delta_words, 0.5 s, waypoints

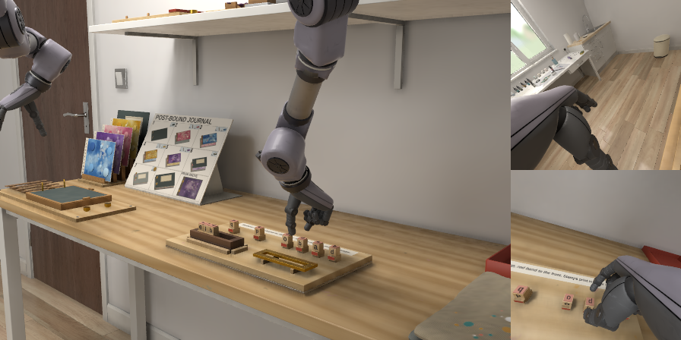R 101 329 1149, -17 95 25, 85 1 52, 18, tips 15 23 125, 22 69 126, 5 44 74, -11 40 66, -27 38 59. L -620 149 1422, -2 99 16, 96 -2 27, 96, tips 15 12 123, 26 -105 124, 5 -106 125, -16 -106 122, -40 -102 103. Camera 406, 0 17 99, 100 0 0

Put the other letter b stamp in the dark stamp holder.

R right 4 down 10 tipaway 0 close 4t500503500i500496500m500500500r500500500l500500500 L right 0 tipaway 0
